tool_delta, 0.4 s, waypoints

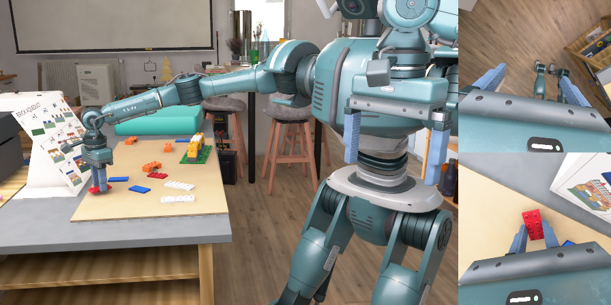R -402 457 1191, 0 100 -1, -69 1 73, 31. L 218 185 548, -1 100 0, -64 -1 77, 110. Base. Camera 487, 0 29 96, 100 2 0

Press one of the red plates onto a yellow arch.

R348518449500501468469 L500500500 B500500500
